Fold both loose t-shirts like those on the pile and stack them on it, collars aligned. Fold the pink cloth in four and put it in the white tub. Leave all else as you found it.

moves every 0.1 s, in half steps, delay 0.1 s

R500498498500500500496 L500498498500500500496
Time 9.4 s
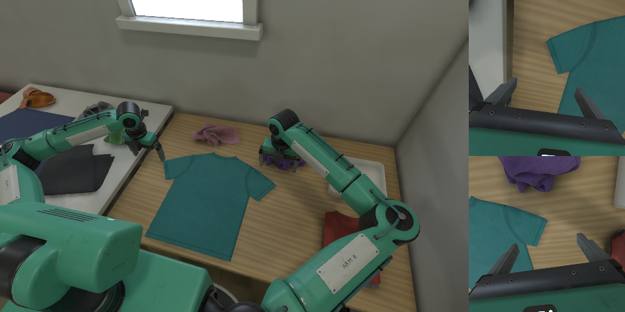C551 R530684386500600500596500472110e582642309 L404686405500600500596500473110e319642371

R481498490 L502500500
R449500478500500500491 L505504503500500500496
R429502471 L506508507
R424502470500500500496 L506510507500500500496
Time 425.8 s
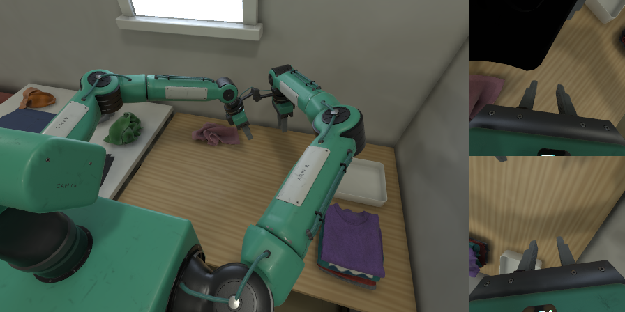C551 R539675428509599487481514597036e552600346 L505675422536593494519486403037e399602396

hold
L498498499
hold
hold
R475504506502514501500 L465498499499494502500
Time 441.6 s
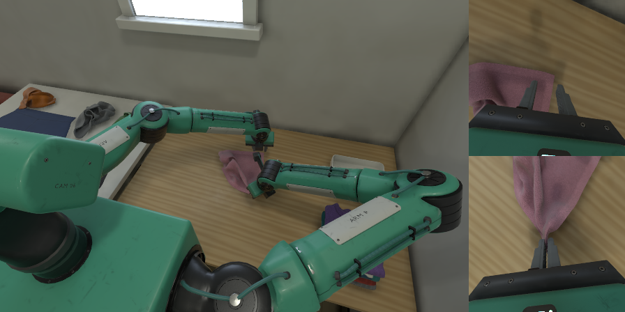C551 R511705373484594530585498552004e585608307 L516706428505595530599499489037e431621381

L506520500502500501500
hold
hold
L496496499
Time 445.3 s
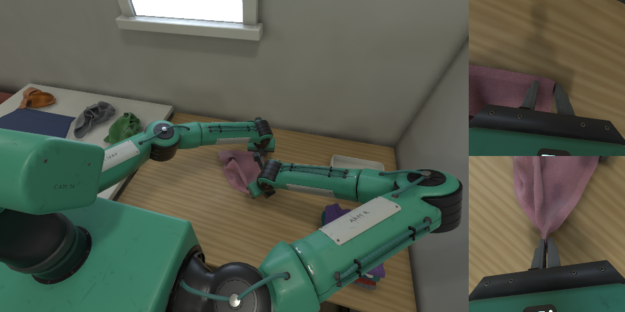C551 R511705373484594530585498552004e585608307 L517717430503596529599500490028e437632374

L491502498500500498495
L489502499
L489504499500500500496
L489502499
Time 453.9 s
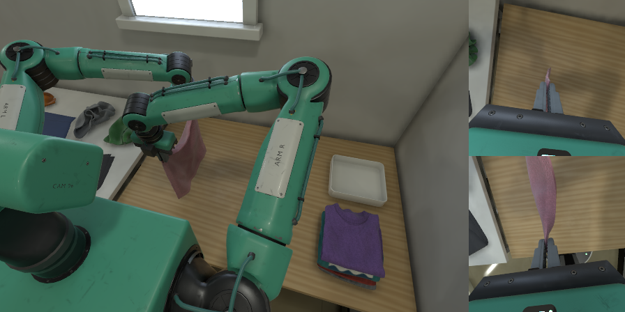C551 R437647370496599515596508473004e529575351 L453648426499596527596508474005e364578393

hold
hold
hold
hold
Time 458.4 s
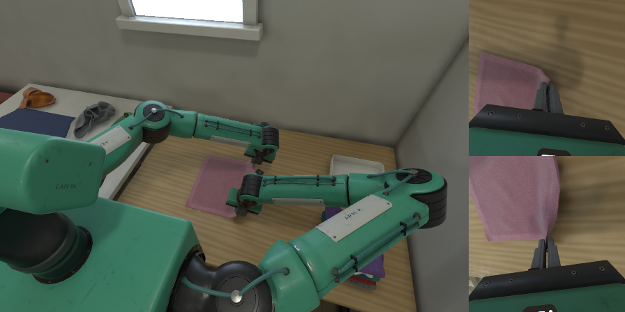C551 R493703353477595520593527477004e583613311 L509704410480593532594527480005e433618380

hold
hold
hold
R498500500 L496498499
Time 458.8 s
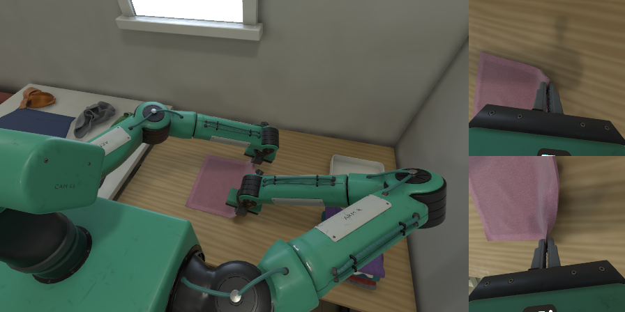C551 R492703354478595520593527477004e583613311 L509703410480593532594527480005e433619380

R496500501
hold
hold
hold
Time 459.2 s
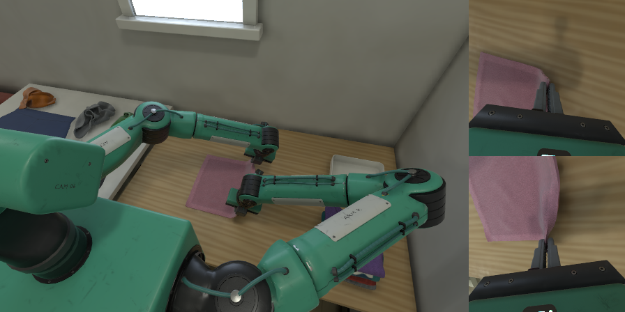C551 R492704354478595520593527477004e583613312 L508703410480593532594527480005e433619380

R494490500500500498500 L494490500499500496500
R490482501499500494500 L490480501499502494500
R486478501498500492500 L484476504498502492500
R486478501498502490500 L484478502496502491500
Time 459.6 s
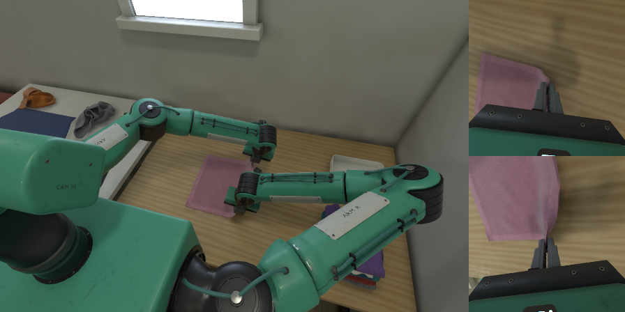C551 R491701354480596520594524477004e582612313 L507701410483594531595524479005e431617382

R484478502498502490500 L482478502495502489500
R480478503495502489500e473476542 L480478503495502489500
R477478506495500487500e463474551 L477478506495502487500
R475480506497500486500e463478549 L473478507495504487500
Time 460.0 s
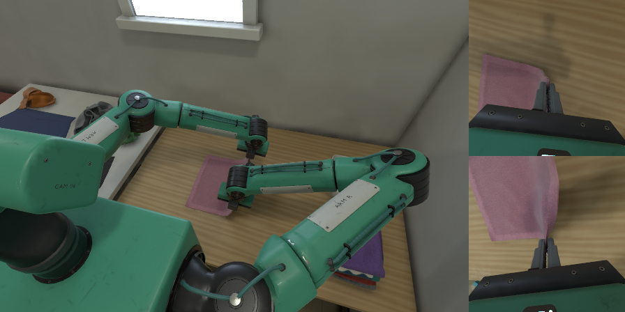C551 R488697355488598517595516475004e577608321 L504697411491596528596515477005e422613387

R473480507497502486500 L471480507496504484500e445486526
R471482507497502486500 L469482508496504484500
R467484508494502485500 L466484511494504485500
R463488509494502485500 L463488509494502485500
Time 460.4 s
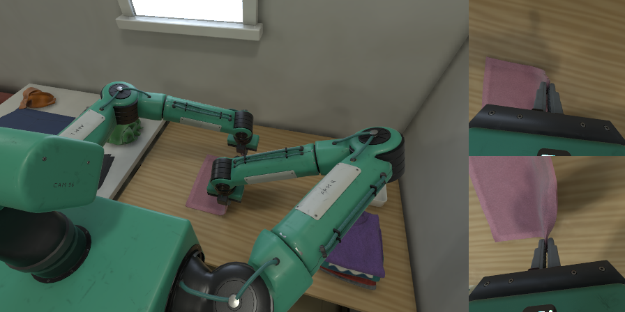C551 R482693357497599514596506474004e568603332 L498693413503597525596504474005e410610393

R462490512496502483500 L462490512494502483500
R459494510496500483500 L460494512494504483500
R457498511496500484500 L456498513494504483500e428506516
R457502511494502485500 L455502511494504483500e429508512
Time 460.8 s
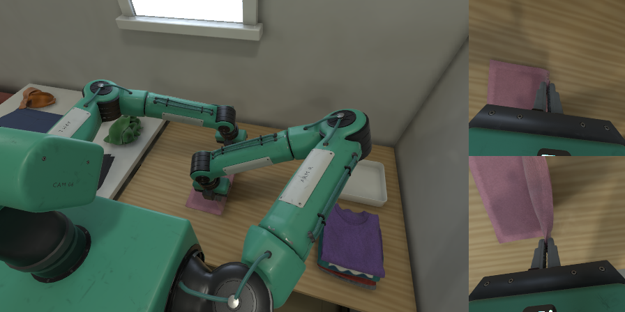C551 R474692360509599510596494473004e555601344 L490692416515597521596492472005e395610397

R459506510494502485500 L456506513494504483500e426512508
R460510512496502484500e423504540 L458512513494504483500
R460514512496502484500 L460514512496504483500
R459518510496500484500 L459518510496504483500
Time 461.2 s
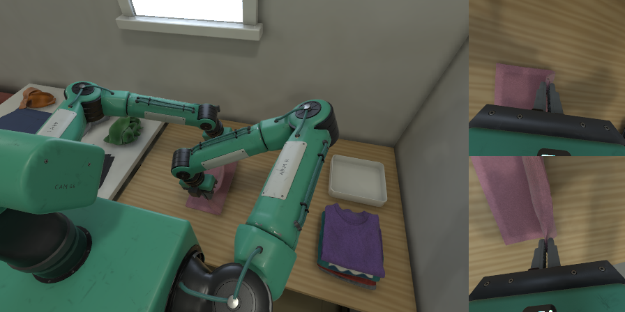C551 R465694363521598506594482472004e540602353 L481694420527595516593478470005e380612399

R463522509496500484500 L461520510494504483500
R465524509496502484500 L466522511494504483500
R469524508494502485500 L468526510494504485500
R471526507496500484500 L469528508496502484500
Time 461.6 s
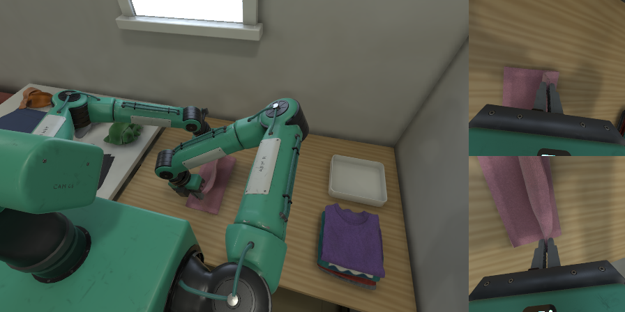C551 R457699365532595502591470472004e525605360 L472699422539591511589466468005e366618399

R473526507497500486500 L473526507496502484500
R477528506497502488500 L477526506497504486500
R481526505497502488500 L481526505497504486500e473526490
R483526504497500488500 L484526504495502487500e479526491
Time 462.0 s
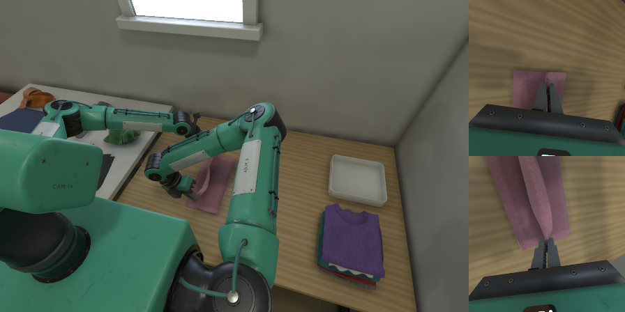C551 R452705367541591499588460472004e512611363 L466705424548587507584456468005e356625397

R486524503497500488500 L486526503495502489500e479530489
R488526501498502490500 L488524503498502490500
R490524501498502492500 L490522501498502490500
R494520501498500492500 L492520500498502492500
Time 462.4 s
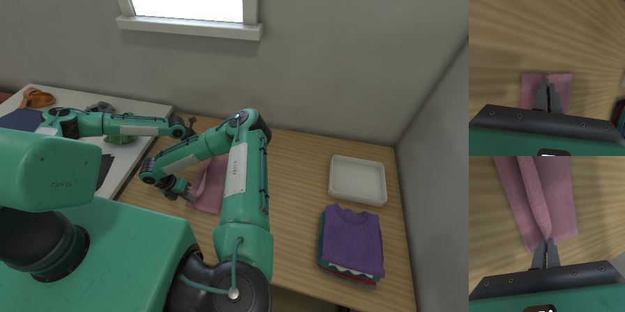C551 R448711368548588496584453473004e503616364 L463711426555583504579449468005e352631395

R496510499 L496512499
R500502498 L501502498500500498500
hold
hold
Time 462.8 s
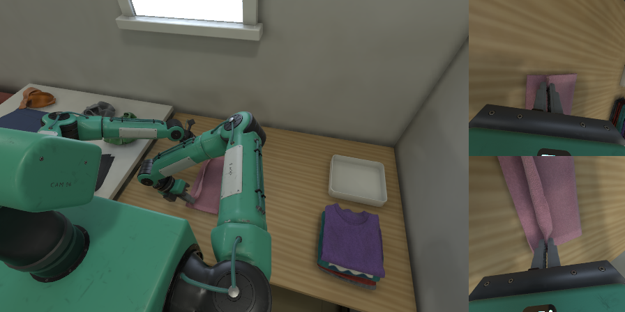C551 R447713369550586495583450473004e499618364 L462713426558582503578446468005e350634393

hold
hold
L503496497
R504500499 L505496497
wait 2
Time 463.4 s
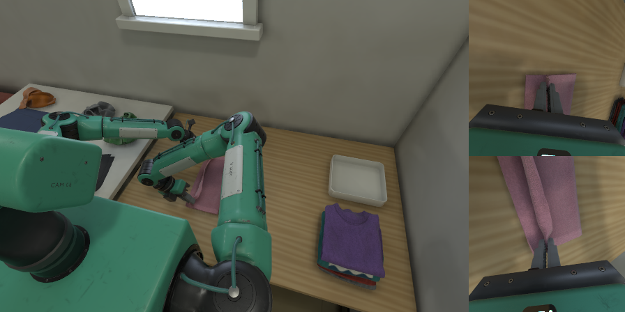C551 R448713369550586495583451473004e499618364 L463713426558582503578446468005e350634394

hold
R501498498500500500510 L499498496500500500510
R500496498500500500505 L499498496500500500505
hold
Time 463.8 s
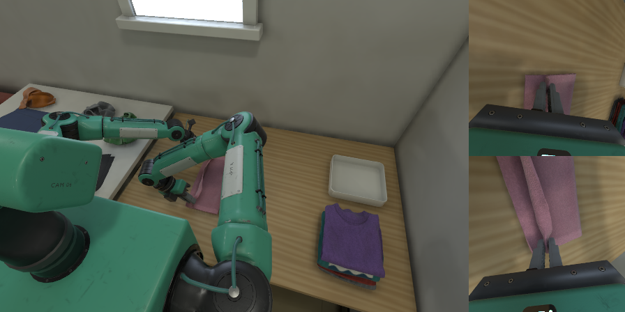C551 R448713369550586495583451473014e500618364 L463713426558582503578446468014e350634394

L501498498
hold
hold
hold
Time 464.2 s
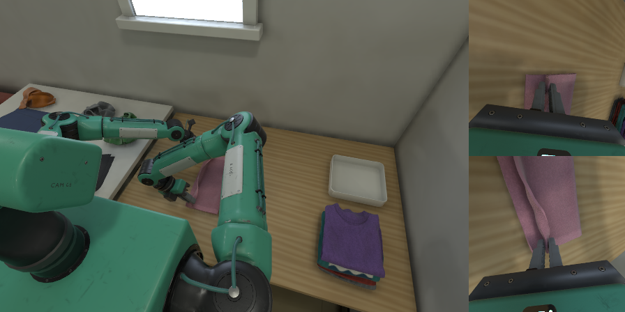C551 R448713369550586495583450473008e500618364 L462713426558582503578446468009e350634394

hold
R500498498500500500509 L500498498500500500509
L498498499
R498500499500500500512 L496498499500500500516
R496500499 L496498499
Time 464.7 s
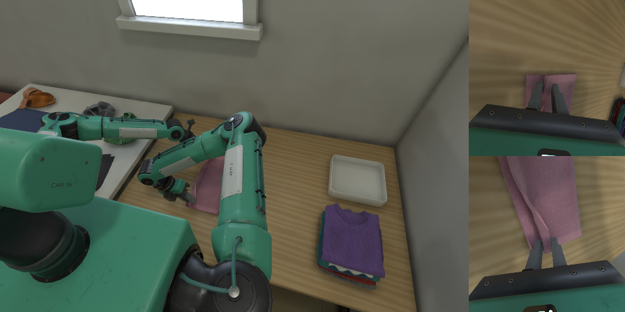C551 R447713369550586495583450474025e499618364 L462713426558581503578446468026e350634393

R492498500501500504500 L494498500501500506500
R486498501503500512500e508496500 L488500501503498514500
R482500502502498518500e516494500 L484500502503496520500
R477502506503498520500 L478502503502496522500
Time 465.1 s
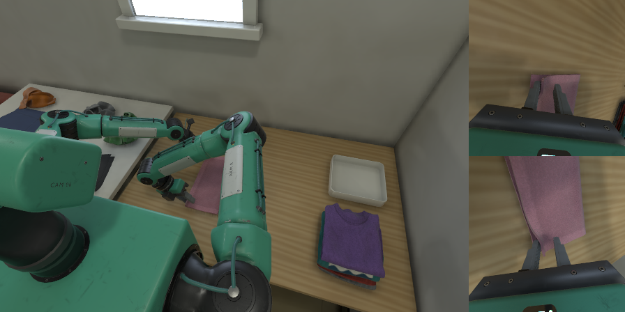C551 R445713369546589496585455473026e499618364 L460713427553585504581451468026e350633394

R471504507505498519500 L475502506503496522500
R468504506505498519500 L471504507503496522500e514474507
R474502504505498519500 L472504505503496520500
R482500502503498520500 L477502506503496520500
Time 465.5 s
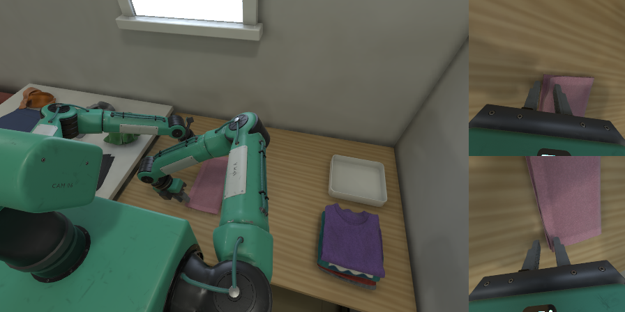C551 R438714371532595500591469473026e502619364 L454714428538592507589465470026e352627396

R490496501502496518500 L480496503502502518503
R500486498502492516500 L481486499501510512500
R503472495501488512503 L482472494501516506500
R506458492501488512500 L481458490501518504500
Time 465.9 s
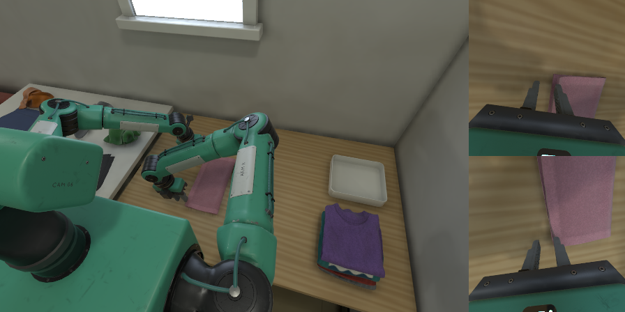C551 R437713372520598503595481477026e508619363 L450713429529595507591475466029e354624396

R508450490501488512500 L482450486501518504500
R512446489501488512500 L483448484501518504500e483470498
R512452491499486513503 L485452481501518504504e487470499
R513460493499486513500 L487458481501520504500
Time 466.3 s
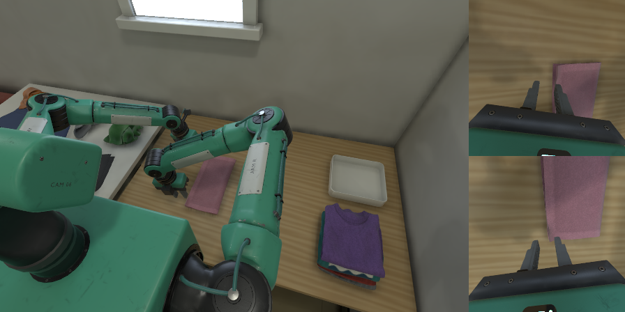C551 R438702370511599505599490486032e516613362 L446703426527596505586478454029e349618396

R511476493500490508500 L491472482500516502500
R505488497501496504500
L499496496
hold
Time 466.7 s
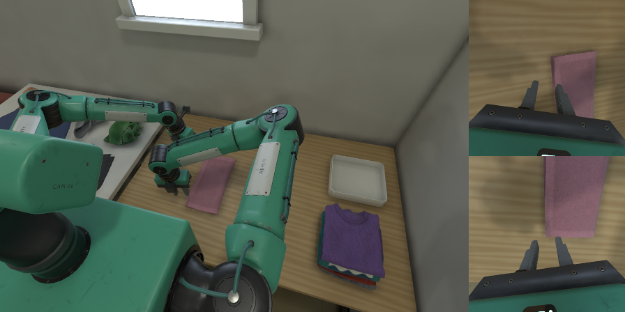C551 R440698369505600505600495492032e523610360 L444698424527596503582479446033e346614395

hold
hold
R501498498
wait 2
R507496496502486501500e512490497 L498492490502512501500
R513492495503472503500e517488494 L495486481506526500500
R517490494503468503500e527488491 L492484477508530500500e491496496
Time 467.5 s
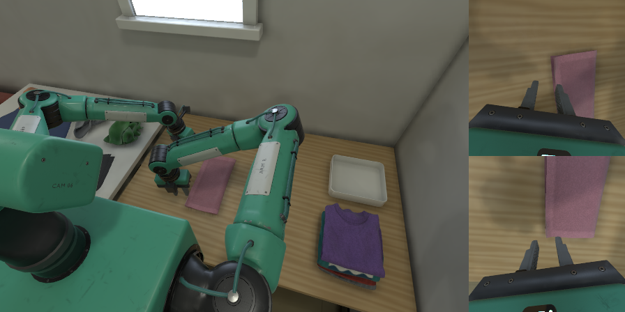C551 R440698369505600506600495496032e524609360 L444698423526596502580480444033e346614395

R521490493505468503503e529490491 L492484475506530500500e487492497
R521490493505466503500e531484490 L494482475506532500500e489490499
R522494490503466503500 L493488471506532500500e489494497
R523492492503466503500 L493486471506530500500
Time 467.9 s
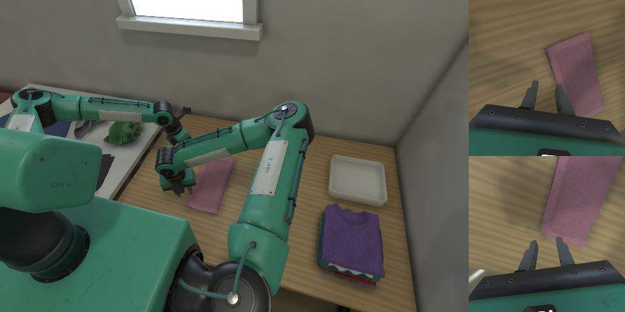C551 R444696368501600510598497521035e529606358 L442695419527596501565483426033e342612394

R525492492505468505500 L491488471506530500503
R529492491505468505500 L492486469506530500500
R529494493505468503500 L492486469508530500500
R531496492503468503500 L492488467508530500500
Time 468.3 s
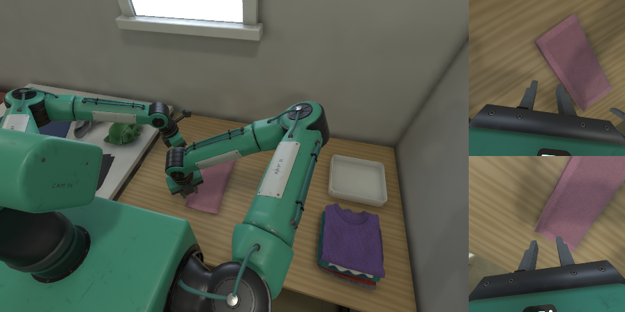C551 R449695367495599513590499544035e537604355 L440692413527596500546487412036e339611393

R531496490503466503500 L489490466506532499500
R532494490505466503500 L489492466504530499500
R535494491505468503500e541488473 L489492464506530500500
R537496491503468503500e542486471 L490492461506530500500e491490498
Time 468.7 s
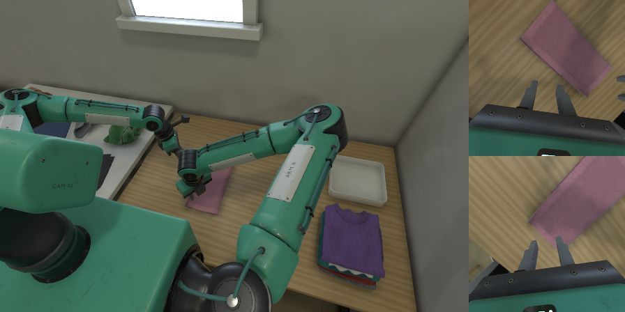C551 R456694365489599514576499565035e546603350 L438690406528596499525492404036e335610391

R539496490503468503503e544490468 L490492461506530500500
R539496490503468503500e546488468 L490492461506530500500
R541498490505468503500 L488494460506530500500
R541496492505466503500 L487496458506532500500
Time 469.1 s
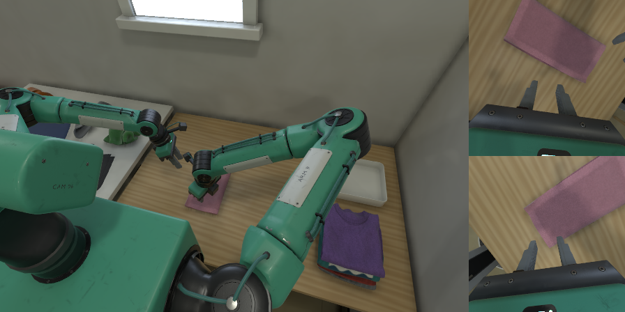C551 R464693363484598513558499582038e556600343 L435689398527596497503497400036e333608390

R543498491503466503500 L487498456506532500503
R545498491503468503500 L489496455506530500500
R543498491505470503500 L489496457506528500500
R525498494503482503500 L493498473504518499500
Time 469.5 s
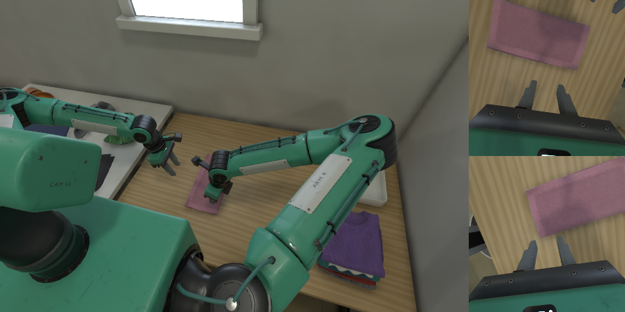C551 R473693362478597511536497593038e565598334 L433688389526596496479502402039e330608389

R510498498
R500500500500498500500
L500498498
hold
